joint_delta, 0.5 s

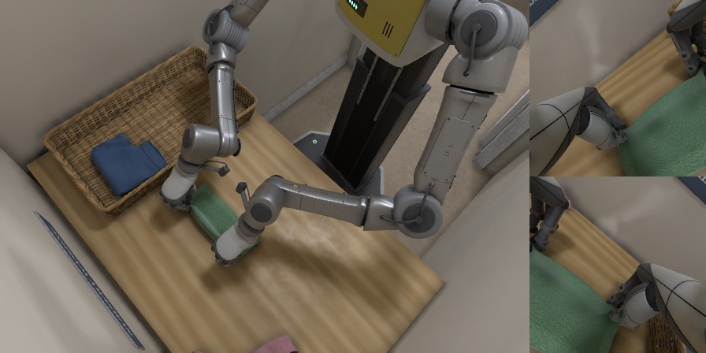R joints 39 17 -60 76 13 -60 57, 678 -19 37, -4 -1 -100, 98 19 -4, 1, tips 16 37 135, 28 53 135, 5 57 137, -12 52 131. L joints 31 31 -56 89 11 -65 67, 653 168 37, -4 -1 -100, -100 -7 4, 0, tips 17 -39 135, 23 -56 136, 6 -56 136, -11 -52 132. Torso joints 873. Base. Camera 809 440 1089, -31 -34 -89, -80 60 6

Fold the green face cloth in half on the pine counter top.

R503532513608525413497499t504530488i493486494m500489494r500500500 L508534508599532425501499t503470487i498518492m499509495r500500500 B500500500
